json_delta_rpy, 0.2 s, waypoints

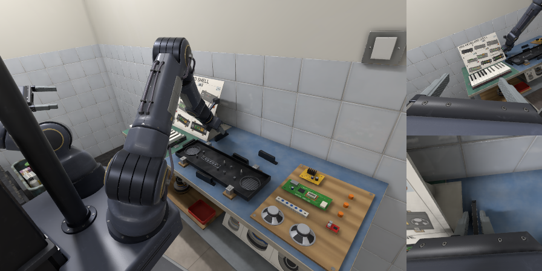R 636 -77 34, 58 -16 -80, -27 -96 0, 24. L 217 487 296, 87 -44 -22, -49 -78 -38, 110. Base. Camera -137 -533 546, 70 51 -51, 54 -84 -10

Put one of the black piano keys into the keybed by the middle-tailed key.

{"right": {"position": {"x": 1.1, "y": -0.1, "z": -5.6}, "rotation": {"roll": 0.1, "pitch": -0.1, "yaw": -0.1}}, "left": {"rotation": {"roll": 0.1, "pitch": -0.1, "yaw": 0.0}}}
